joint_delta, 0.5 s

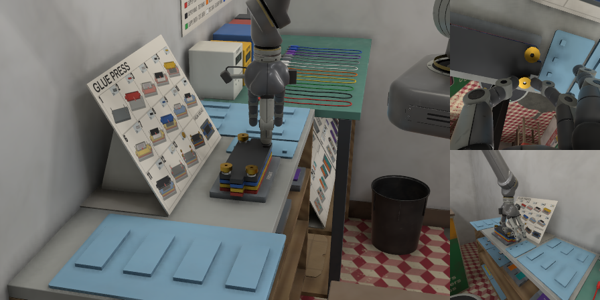R joints -44 40 -45 128 44 39 9, 472 27 78, 0 -1 -100, 48 -88 1, 20, tips 0 -23 175, 30 95 177, 0 20 178, -30 94 176. Torso joints 853. Base. Camera -162 1225 616, 49 -78 -39, -85 -52 -1

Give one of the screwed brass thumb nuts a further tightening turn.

R477481472503466521524525t500487500i500514492m500515500r500515492 B500500500
